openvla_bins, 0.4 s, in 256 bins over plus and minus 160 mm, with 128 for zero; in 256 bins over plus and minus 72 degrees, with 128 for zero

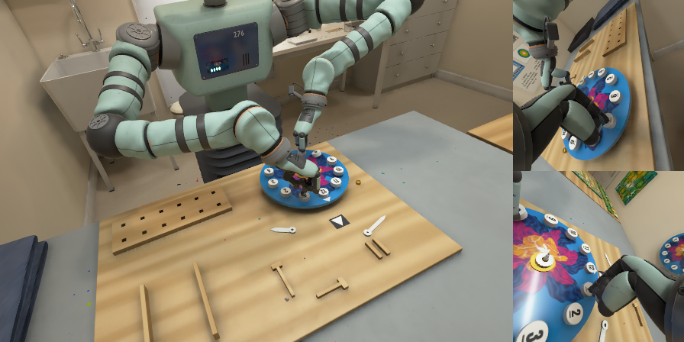R 107 49 602, 12 78 62, 95 9 -29, 0, tips 18 37 68, 15 36 103, 5 36 63. L 124 -56 734, 10 78 61, 44 -59 68, 0, tips 18 -37 68, 16 -32 101, 5 -37 63. Base. Camera 480, -10 -78 -62

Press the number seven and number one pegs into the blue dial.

126 120 122 128 128 128 0 128 128 128 127 130 128 128 128 128 128 120 121 128 128 128 0 128 128 128 128 124 129 128 128 128 128 128 128
